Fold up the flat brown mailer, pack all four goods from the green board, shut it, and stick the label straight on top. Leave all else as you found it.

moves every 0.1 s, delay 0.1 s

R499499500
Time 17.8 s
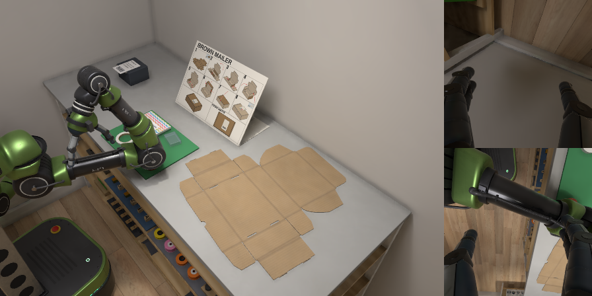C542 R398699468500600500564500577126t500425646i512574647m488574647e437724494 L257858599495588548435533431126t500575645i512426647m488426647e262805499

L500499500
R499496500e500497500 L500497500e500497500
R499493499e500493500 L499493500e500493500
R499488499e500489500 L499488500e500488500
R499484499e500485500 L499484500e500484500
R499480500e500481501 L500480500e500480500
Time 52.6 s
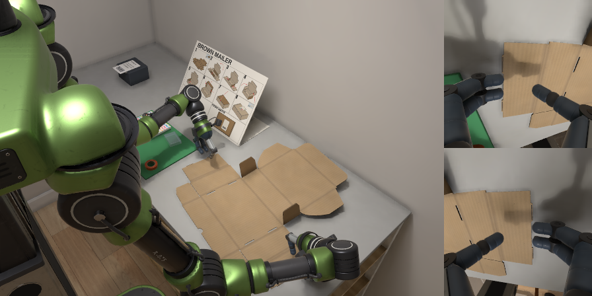C542 R558747398487596523551527418039t500471629i512528631m488527631e489692355 L488747512514597478550474418039t500528629i512472631m488472631e417692471

R499500499499500500500
hold
hold
hold
hold
R500500500
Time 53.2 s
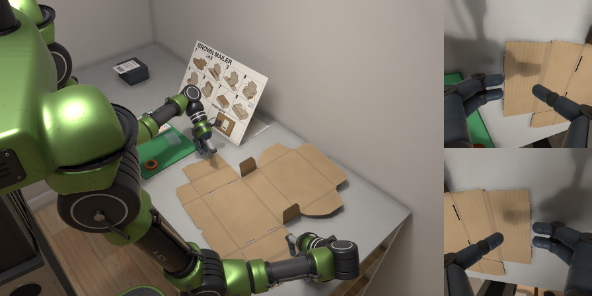C542 R558748398486597522551526418039t500471629i512528631m488527631e489692356 L488747512513597478550474418039t500528629i512472631m488472631e417692471

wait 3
R499481514500501497500 L512481493502499498500
R499463528500501494500t500502500i500497500m500498500 L525463487505499497500i500501500
R500451544498501493500t500504499i500497499m500497499 L538451482507499499500t500496499i500503499m500503499
R501451552496501493500t500503500i500497500m500497500 L546451479509499501500t500497500i500504500m500504500
R501459561492500494500t500505500i500495500m500495500 L555459475509499505500t500495500i500505500m500505500
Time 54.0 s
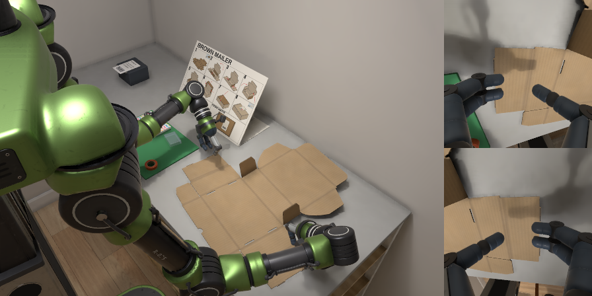C542 R559737407492598521551522417035t500474629i512526630m488526630e489692359 L496737509515597484551478417036t500527629i512474631m488474630e421692469

R501468567488500495500t500503499i500497499m500497499 L561469472510500508500t500499500i500501500m500501500
R496482569487500495500t500511495i500491497m500491497 L560483467510500510500t500492497i500506498m500506498
R492495566487500496500t500504500i500495500m500495500 L555495464509500510500t500497500i500504500m500503500
R491510552490500497500t500503502 L542511469507500508500t500496500i500505500m500505500
R493522536494500498500t500501503i500497502m500497502 L528522478t500497502i500504501m500504501
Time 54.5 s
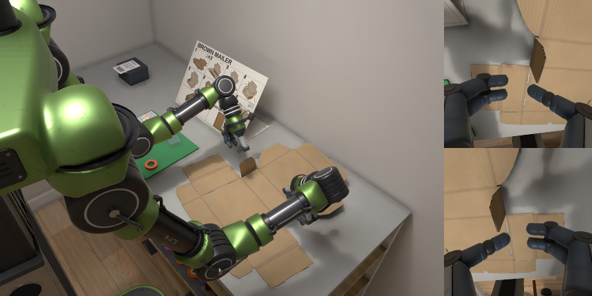C542 R559728433499600504552504415019t500482627i512518629m488518629e495686374 L519728497503600497553496415024t500520628i512480630m488479630e437686468

R496531520i500499500m500499500 L516531488503500502500t500496501i500505500m500504500
R498534510t500505497i500496498m500496498 L508533495t500496500i500505500m500505500
R500525504500500499500t500503500i500497500m500497500 L503525499t500495500i500505500m500505500
R500514501t500504501i500496501m500496501 L500514500t500495500i500505500m500505500
Rt500503502i500497501m500496501 Lt500495500i500505500m500505500
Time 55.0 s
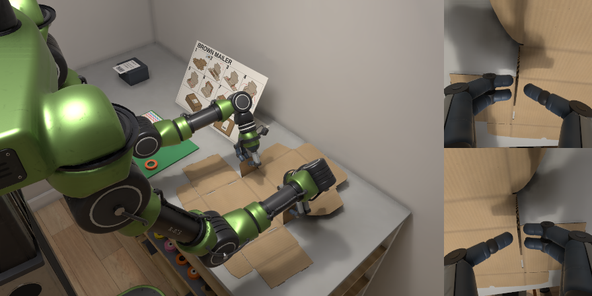C542 R558740440500600500552500415012t500485628i512515630m488514630e495685377 L525739493500600500553500415012t500515629i512487631m488486630e439684467

Rt500504501i500496501m500495501 Lt500495500i500505500m500505500
Rt500505500i500495500m500495500 Lt500495500i500505500m500505500
Rt500505500i500495500m500495500 Lt500495500i500505500m500505500
Rt500505500i500495500m500494500 Lt500499500i500501500m500505500
Rt500500499i500495500m500499500 Lt500496497i500503498m500503498
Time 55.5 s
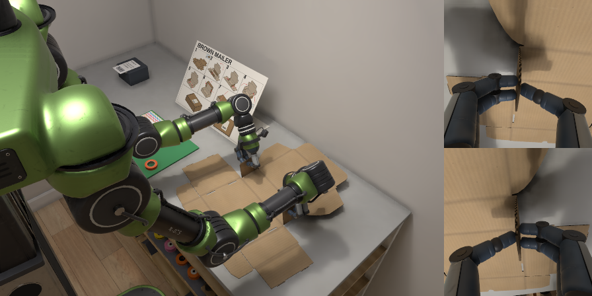C542 R558740440500600500552500415001t500491630i512509631m488509631e495685377 L525740493500600500553500415000t500509630i512492631m488492631e439684466

Rt500508494i500494496m500494496 Lt500488491i500509494m500508494
Rt500515488i500489492m500489492 Lt500482485i500514490m500513491
Rt500520483i500486489m500485489 Lt500482484i500515490m500514490
R498499499501500499500t500518485 L499499499500500498500t500482486
R497498499505499492500t500518485 L497498498505500492500
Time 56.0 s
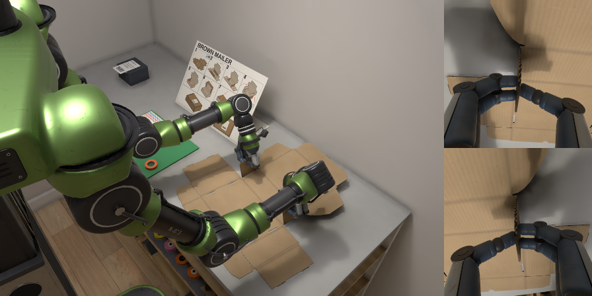C542 R558741440500600500552500415000t500493628i512507630m488507630e495685377 L525740493500600501553500415000t500507628i512493630m488493630e439684466

R494497497511499483500t500518486 L495498496510500483500
R489496495517500474500 L491497493516500474500
R485496492521500468500 L487496490519500468500
R482496490522500466500 L483497488521501465500
R481498489522500465500 L482498488522501464500
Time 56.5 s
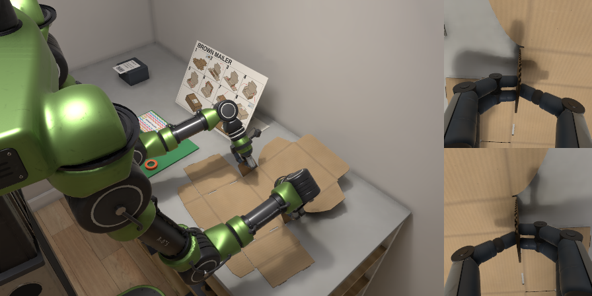C542 R556740439528594517552500415000t500493628i512507630m488508630e475696364 L523739492527595517553500415000t500507628i512493630m488492629e419695455

R480499489521500467500 L482499488521500466500
R480500489521500468500 L482500487520500467500
R480502488520499469500 L481502487519500469500
R481505488520499470500 L481504488519500469500
R481507488518500471500 L482506489518500471500t500483487i500516489
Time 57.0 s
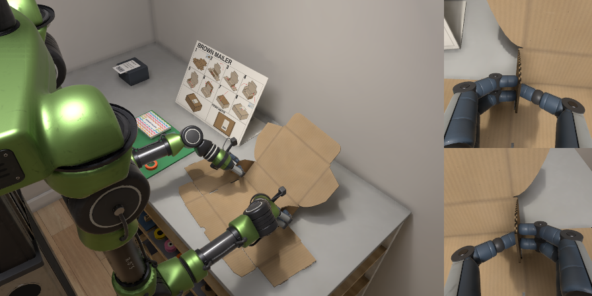C542 R549739436564565540553500415000t500493628i512508630m488508629e451699347 L517739488564565540552500415000t500507628i512492630m488492629e392699441

R483509489517500473500i500484489m500484491 L483508490517500473500
R484511489515500476500 L484509491515500476500
R486511490513500480500 L485510492513500479500
R490508492509501486500 L489507495509500486500
hold
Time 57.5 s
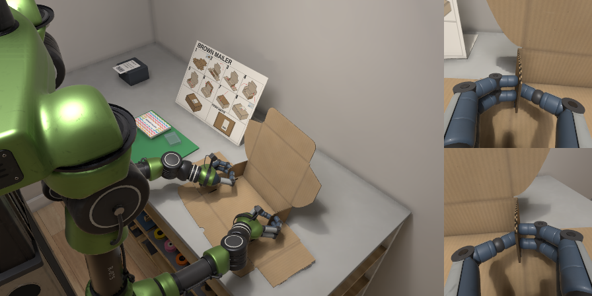C542 R544742432581531550553500415000t500493628i512508630m488508630e442698340 L511742484581531550552500415000t500507628i512492630m488492629e382698436

R497502498502500496500
L499500499
Rt500517487
hold
hold
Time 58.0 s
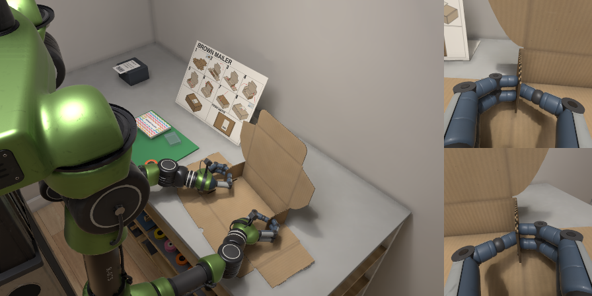C542 R543743431582526550552500415000t500493628i512508630m488508630e441698340 L510743484582527551553500415000t500507628i512493630m488492629e382698436

R502496504496499508500 L505495501495501507500
R507493507490499516500 L509493504490501515500
R514489511485499524500 L516489509485501524500
R520489513481500530500 L520489513482501530500
R525489514480501532500 L524489517480500533500i500517488m500515492
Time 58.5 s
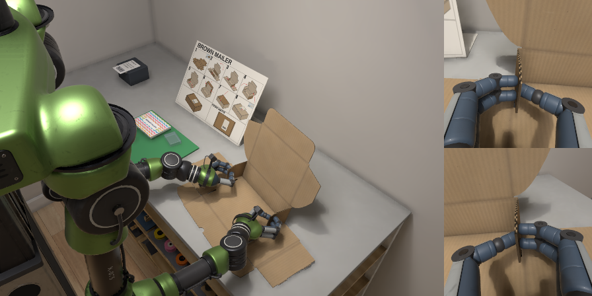C542 R545741434576545548553500415000t500493628i512508630m488508630e446699344 L513741485577545546551499414000t500507628i512492630m488492629e387699439

R528491514479501532500 L526490519480499533500
R527492514481501529500i500483488 L525491518482499530500
R524493512483500525500 L522493516485499526500
R518494510487500520500 L517494512488500520500
R512495506491500514500 L511495508492500514500
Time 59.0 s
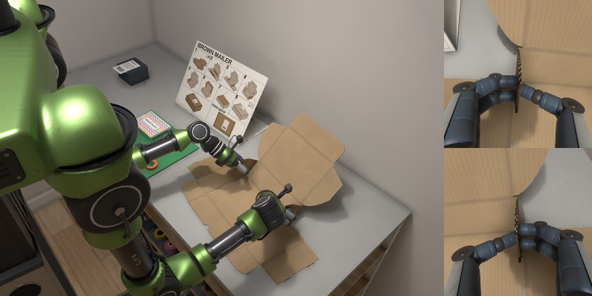C542 R556740439550581530552500415000t500493628i512508630m488508630e468698359 L523739492550581531552500415000t500507628i512492630m488492630e411698451

R506496503495500509500t500509494i500491494m500492496 L506496504495500508500t500491494i500509495m500508496
R502497501t500499500i500499500m500499500 L503497501t500501500i500500501m500501500
Rt500498500i500501500m500501500 Lt500502500i500498500m500499500
R500499500t500497500i500503500m500503500 Lt500503500i500497500m500497500
Rt500497500i500504500m500504500 Lt500503499i500496499m500496499
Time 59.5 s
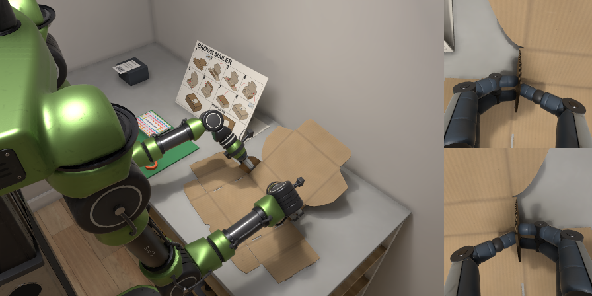C542 R558739440541587525552500415001t500491629i512509631m488508630e473697362 L525739493542587526553500415001t500509629i512491631m488492630e416696454

Rt500494500i500507500m500507500 Lt500506500i500494500m500493500
Ri500505500m500505500 Lm500495500
Lt500504501m500497501
Lm500499501
hold
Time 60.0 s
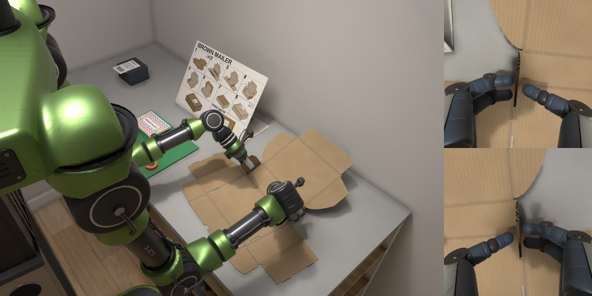C542 R558739441541588525552500415013t500485629i512515631m488515630e473696362 L526739493542587526552500415014t500516629i512485631m488485630e416696454

R495491496500500502500t500491500i500508500m500508500 L494491498498500501500t500509500i500492499m500491500
R489476488501500506500t500487500i500513500m500513500 L484476495493501502500t500513500i500487500m500487500
R489470474502499512500 L471470501488501504500
R496477457502498518500 L459477515483502507500
R506491443501497522500 L451491531480502509500
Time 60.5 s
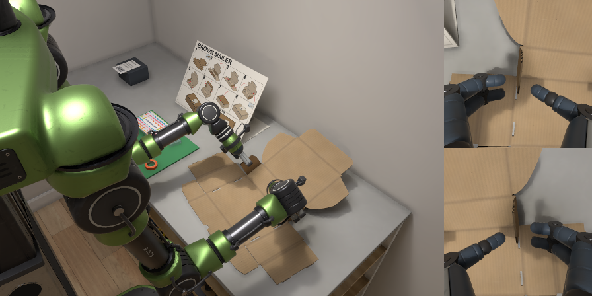C542 R555732434532591527552507415038t500472629i512527631m488527630e473697361 L518732493539591516552493415038t500528629i512473631m488473631e415696455

R514502434501497524500 L447502542478503510500
R516512432500497525500 L447512545478503511500
R514521434498497524500 L447521542479504512500
R508531440496496522500 L450531534482504513500
R501541448494496519500 L454541524486504514500
